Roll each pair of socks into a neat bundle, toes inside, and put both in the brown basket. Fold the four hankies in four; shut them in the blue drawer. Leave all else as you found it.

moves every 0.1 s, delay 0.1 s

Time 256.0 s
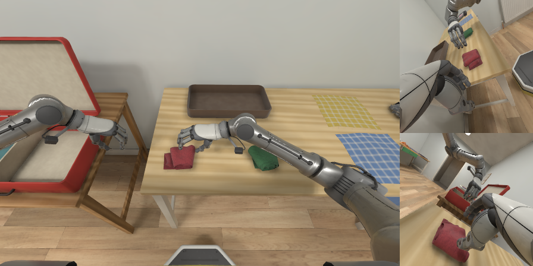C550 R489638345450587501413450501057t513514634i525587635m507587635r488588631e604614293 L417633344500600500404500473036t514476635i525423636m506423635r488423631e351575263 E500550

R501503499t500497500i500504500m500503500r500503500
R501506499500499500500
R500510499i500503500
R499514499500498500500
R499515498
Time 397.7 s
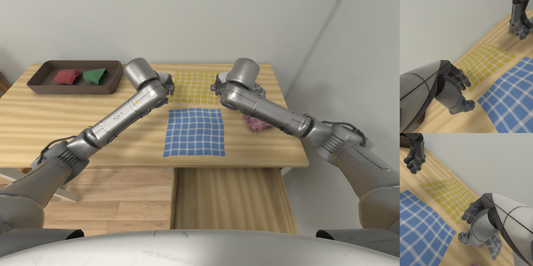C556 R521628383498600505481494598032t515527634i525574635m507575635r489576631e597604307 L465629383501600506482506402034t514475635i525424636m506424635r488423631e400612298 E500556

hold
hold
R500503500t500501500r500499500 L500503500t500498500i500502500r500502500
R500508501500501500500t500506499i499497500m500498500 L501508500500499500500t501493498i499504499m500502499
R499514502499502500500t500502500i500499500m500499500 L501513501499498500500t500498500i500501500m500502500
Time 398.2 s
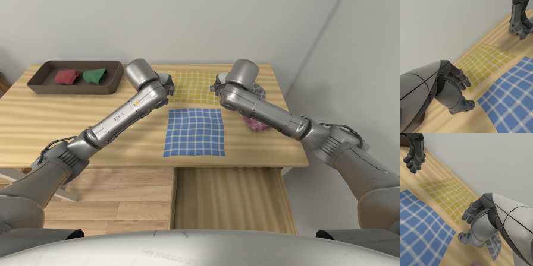C556 R521630383499600506482494598030t515528634i525574635m507574635r489575631e596605306 L465631384501600506483506402031t515473634i525426635m506425635r488425631e400613298 E500556

R499517503499503500500t500499500 L501517502499498500500m500501500
R499519504499503500500i500501500 L501519502499498500500
R499520504499502500500 L501519502499497500500t500501500
R500520503499502500500 L501518502499497500500
R500519504499503500500 L502518502499498500500
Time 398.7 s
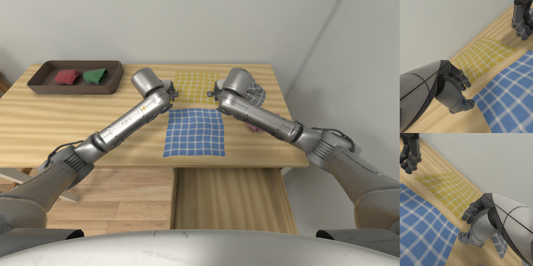C556 R520641386499600503487497599030t515527634i525574635m507574635r489575631e593609305 L465641385501600503488503401030t515473634i525426636m506426635r488425631e404616296 E500556

R500518504499503499500 L502518502499498500500
R499519504499502499500 L501518503499497500500
R498519503499502500500 L501519503499497501500
R499518503499503500500 L501518502499498501500
R500515503 L501514501500498500500
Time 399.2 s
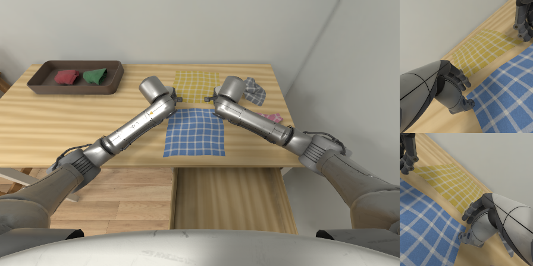C556 R520652388500600500492500600030t515527634i525574635m507574635r489575631e588612304 L466652387500600500492500400031t515473634i525426636m506426635r488425631e408619295 E500556

R500510502500501500500 L500510500
R500505500 L500505500
L500500499500500500500
hold
hold
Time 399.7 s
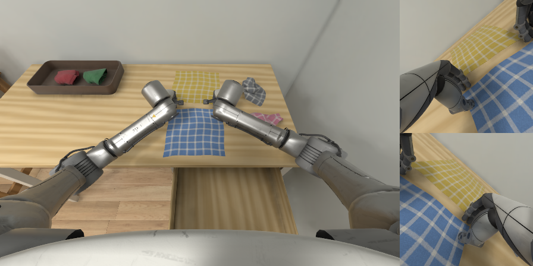C556 R520655389500600500493500600030t515527634i525574635m507574635r489575631e587613303 L466655387500600500493500400031t515473634i525426636m506426635r488425631e408620294 E500556

hold
hold
hold
R501498499
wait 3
L501500499
R500500499 L501502499
R500501499 L500503499
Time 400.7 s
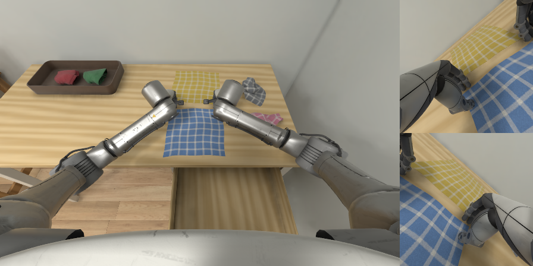C556 R520655389500600500493500600030t515527634i525574635m507574635r489575631e587613303 L466655387500600500493500400031t515473634i525426636m506426635r488425631e409620294 E500556

R500501499 L500502499
R500501499 L500502499
L500503499
L500504499
R500500500
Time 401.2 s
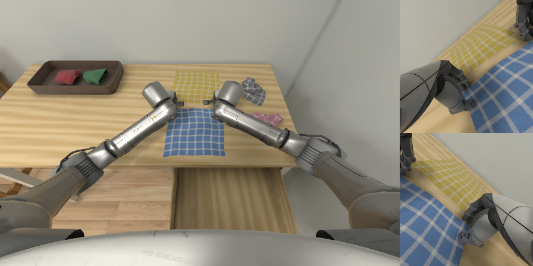C556 R520656389500600500493500600030t515527634i525574635m507574635r489575631e587613304 L466656388500600500493500400031t515473634i525426636m506426635r488425631e409621294 E500556

R500501500 L500503499
hold
R500501499 L500502499
hold
hold
Rt500500501
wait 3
R500501499t501504500i500497500m500497500r500497500 L500502498t500497500i500504500m500503500r500503500
R500501498t501506500i500496500m500495500r500496500 L500503497t501495500i500506500m500505500r500505500
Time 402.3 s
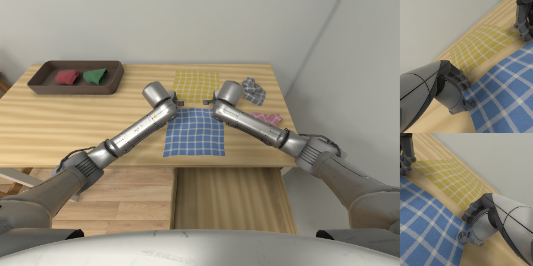C556 R520656389500600500493500600029t515528635i525573635m507573635r489574631e587613304 L466656388500600500493500400030t515473634i525426636m506426635r488426631e409621294 E500556

R500501496i500496500r500496500 L500503496r500505500
R501501496t501505500i500496500m500495500r500496500 L500503496t501495500i500506500m500505500r500505500
R501501497t501505500i500496500m500495500r500496500 L500502496t501496500i500506500m500505500r500505500
R500501497t501505500i500496500m500495500r500496500 L500503496t501496500i500506500m500505500r500505500
R500502496t501505500i500496500m500495500r500496500 L499503496t501496500i500507499m500505500r500505500
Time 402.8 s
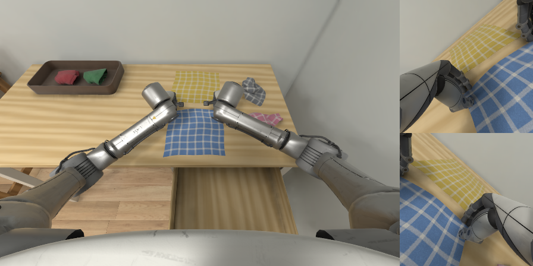C556 R520656388500600500493500600014t516535635i525567635m507565635r489567631e587614303 L466656386500600501493501400016t516467634i525434636m506434635r488434631e408621293 E500556

R500501496t501505500i500496500m500495500r500496500 L499503495t501496500i500508499m500505500r500505500
R501501496t501505500i500495500m500495500r500496500 L499503495t501496500i499507499m500505500r500505500
R501502496t501505500i500495500m500495500r500496500 L500503495t500497500i499505500m500505500r500505500
Rt501505500i500495500m500495500r500496500 L500503496t500497500i500505500m500505500r500505500
Rt501505500i500495500m500495500r500496500 Lt500497501i500505500m500505500r500505500
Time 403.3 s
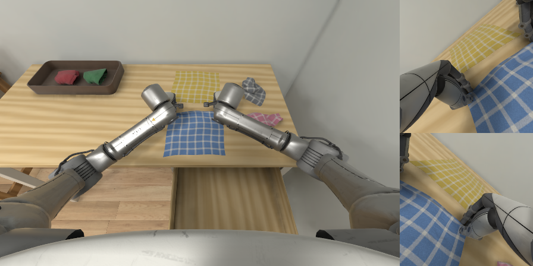C556 R520656386500600500493500600001t517542635i525560636m507558636r489561631e588615302 L466656385500600501493501400001t517461634i525443636m506442635r488442631e408622292 E500556

R500502498t501506500i500495500m500494500r500496500 Lt500497501i500506499m500505500r500505500
R500503498t501507500i500494500m500494500r500496500 Lt500498500m500505500r500505500
Rt500502499i500493499m500497499r500495500 Lt500496499m500502499
Rt501509498i499495499m499495498r500494500 Lt501490497i498508497m500503498
Rt502515495i498492497m499493496 Lt502484495i497510496m500504498
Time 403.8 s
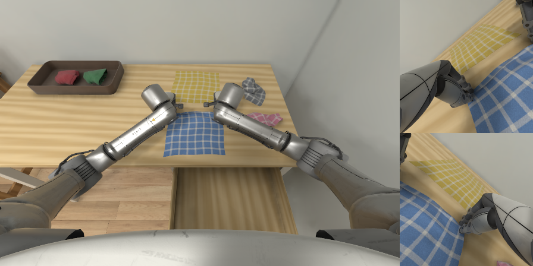C556 R520655387500600501493499600000t517542636i526555636m507555637r489554631e588615302 L466656385500600500493500400000t517460635i526445636m506446635r488448632e408622292 E500556

Rt503521493i497491496m499492496 L499504499t502483494i497511496m500504498
R500503499t503522493 Lt502484495
Rt502521493 Lt502484495
Rt502520493i498489496 Lt502483495
Rt502519493 Lt502483494i496511496
Rt502519493 Lt502483494m499505498
Rt502520493 Lt502483494
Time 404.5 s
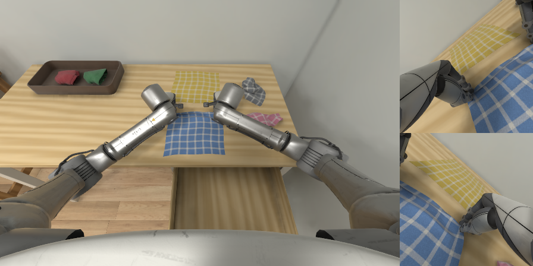C556 R520656387500600501493499600000t517545636i526556636m506555637r489552631e588615302 L466656385500600500493500400000t517459635i525445636m506447635r488449631e408622293 E500556

Rt502520493 Lt502483494
R501502498t502520493 L500503498t502483494
R501499496501500500500t502520493 L500500497501500500500t502483494
R500495493502500500500t502520493 L500495494502500500500t502484494
R500490490503501500500t502520493 L500490490504500500500t502484494
R500486488504501500500t502520493 L500486488505500500500t502484495
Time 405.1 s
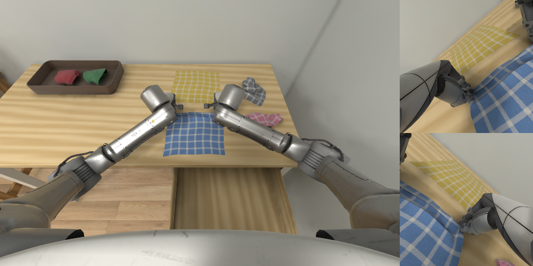C556 R520654384500600503493497600000t517545636i526556636m506555637r489552631e589616299 L466654382500600503493503400000t517458635i525445636m506447635r488449631e407623289 E500556

R499486487505500501500t502520493 L500485487504500500500t502484495
R499488487504500501500t502520493 L500485488504500500500t502484494
R500488488504500500500t502520493 L500487488504500499500t502484494
R501487488504500500500t502520493 L500488488504500499500t502484494
R501488487504500500500t502520493 L500487487504500500500t502484495
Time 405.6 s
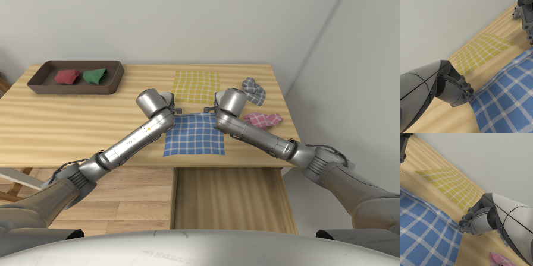C556 R520647378499599512493488599000t517545636i526556636m506555637r489552631e593618296 L466647376501599511493512401000t517458635i525445636m506447635r488449631e404625285 E500556

R500488486504500500500t502520493 L500487486504500500500t502484495
R499488486504500500500t502520493 L501489486504500500500t502484495
R500489485505500500500t502520493 L500490486505500500500t502484494
R500491484505500500500t502520493e507502492 L500492484505500500500t502484494
R500493483505500501500t502520493e507503492 L500493483505500500500t502484494
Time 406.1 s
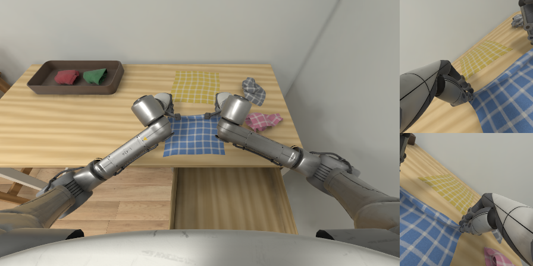C556 R520641371499598520494480598000t517545636i526556636m506555637r489552631e596620291 L466641369501598520493520402000t517458635i525445636m506447635r488449631e402627279 E500556

R501495483505500501500t502520493 L500495482505500500500t502484495e494504486
R500497482506500500500t502520493 L500497482506500499500t502484495e494505484
R499497482506500500500t502520493 L500497482506500499500t502484495e495506482
R500498481506500500500t502520493 L500498481506500500500t502484494e497506482
R500498482506500500500t502520493 L500498482506500500500t502484494i497512495e497505481
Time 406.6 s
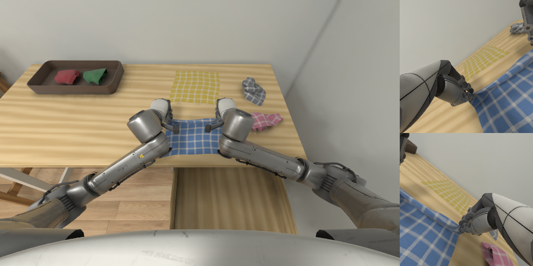C556 R520638362498595531494469595000t517545636i526556636m506555637r489552631e599623284 L466639360502595531494531405000t517458635i525445636m506447635r488449631e399630269 E500556

R500499483505500500500t502520493 L500499484505500499500t502484494e497505482
R501500487504500501500t502520493 L500499487504500500500t502484494e498504487
R500500492t502520493 L500500491t502485494e499502492
R500500496t502520493 L500500496501500500500t502485494e500500497
Rt502520493 Lt502485494
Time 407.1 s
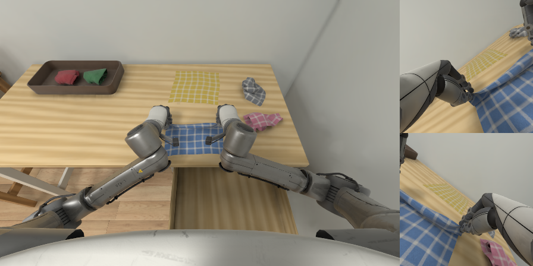C556 R520638357497593537494463593000t517544636i526556636m506555636r489552631e600625279 L466639355502593537494537407000t517457634i526445636m506447635r488449631e397632263 E500556

Rt502520493 Lt502485495
Rt502520493 Lt502484495
Rt502520493 Lt502484495
R500500498501500500500t502520493 L500500498t502485495
R500501496502500500500t502520493 L500500496501500500500t502485494
R501501494503500500500t502520493 L500501493503500500500t502485494
R502502491504500500500t502520493 L499502491504500499500t502485494
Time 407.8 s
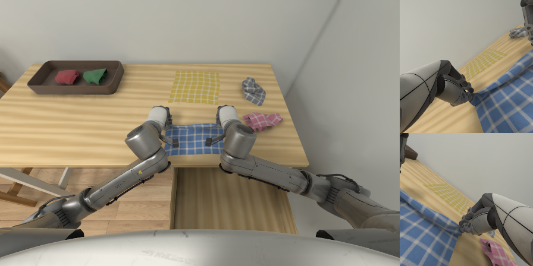C556 R520639356497592538494462592000t517544636i526556636m506555636r489552631e601626277 L466639354502592538494538408000t517457634i526444636m506447635r488449631e397632260 E500556

R502503489504500500500t502520493 L498503490505500499500t502485495
R501503489505500500500t502520493 L498503489505500500500t502485495
R501503490505500500500t502520493 L499503489505500500500t502485495
R502504490505500500500t502520493 L499503490505500500500t502485495
R502503490505499500500t502520493 L499503490504500500500t502485495
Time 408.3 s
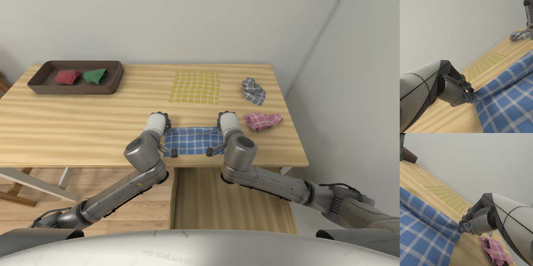C556 R521640351497589546494454588000t517544636i526556636m506555636r489552631e603628270 L465641350503589546494546412000t517457634i526444636m506447635r488449631e396634251 E500556

R502504489505500500500t502520493 L498503489504500499500t502485495
R501503490504500500500t502520493 L498503490505500499500t502485495
R501502492503500500500t502520493 L498503492504500500500t502485494
R502501495502500500500t502520493 L499501495t501485494
R502501498501500500500t502520493 Lt501485494
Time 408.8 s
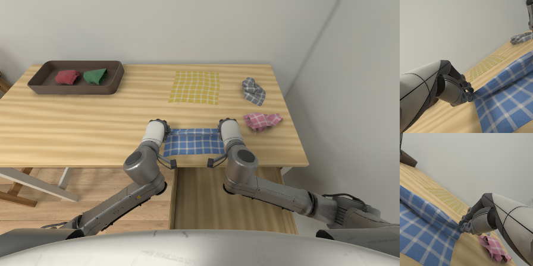C556 R521642347497585553494447585000t517544636i526556636m506555636r489552631e604630265 L465642346504585552494553415000t517457634i526444636m506447636r488449631e396635243 E500556

Rt502520493 Lt501485495
Rt502520493 Lt501485495
R501499499t502520493 L499499499t501485495
R501499498t502520493 L499499498t501485495
R501500496501500500500t502520493 L499499496501500500500t501485495e497498499
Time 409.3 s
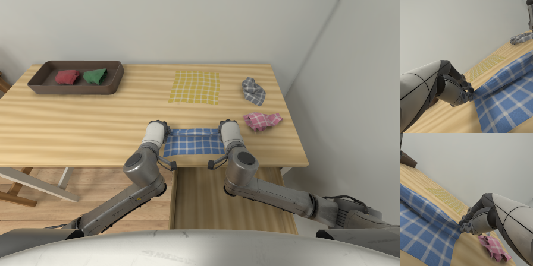C556 R521642346497585553494447584000t517544636i526556636m506555636r489552631e604630264 L465642345504585552494553415000t517457634i526444636m506447636r488449631e396635243 E500556

R500500494t502520493 L499500494502500500500t501485494e497499496
R500500491501500500500t502520493 L499501491502500500500t501485494e498500491
R500501489502500500500t502520493 L499501489502500500500t501485494e499500488
R500502489502500500500t502520493 L500502489502500500500t501485495e499500488
R500503489502500500500t502520493 L500503489502500500500t501485495e500500488
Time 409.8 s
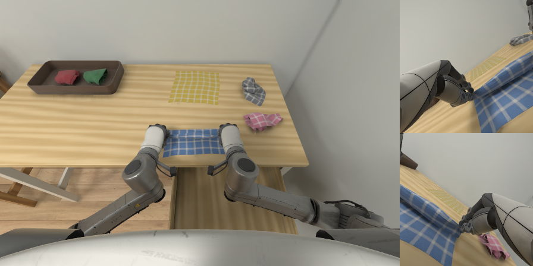C556 R521643342496583555494444583000t517544636i526556636m506555636r489552631e605630260 L465643341504583556494556417000t517457634i526444636m506447635r488449631e395634238 E500556

R501503490502500501500t502520493 L499503489502500500500t501485495e500500487
R501504490t502520493 L499503489502500500500t501485495e499499488
R500505489t502520493 L500504490t501485495e499499489
R500504490t502520493 L500505491t501485494e500499491
R500505491t502520493 L499505491t501485494e499499491
